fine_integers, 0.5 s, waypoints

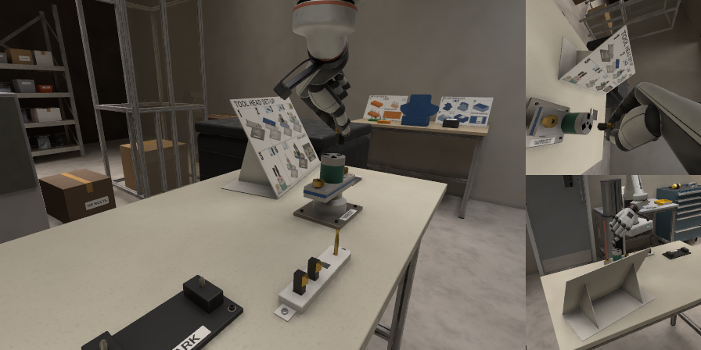R 496 -565 212, -43 -50 -75, 67 -73 11, 0, tips 22 53 176, 23 81 178, 9 64 89, -14 61 79, -31 59 72. Base. Camera 417 90 296, 36 -88 -30, -93 -38 0
49571,-56526,21152,24930,9083,-8699,0,2167,5268,17590,2281,8054,17761,944,6356,8876,-1437,6110,7917,-3133,5943,7175,0,0,0

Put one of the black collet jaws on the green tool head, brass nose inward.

49636,-56653,20091,24651,9326,-8791,0,2240,6669,17131,2464,6798,17283,937,6351,8855,-1491,6087,7960,-3073,5937,7180,-7,-9,0
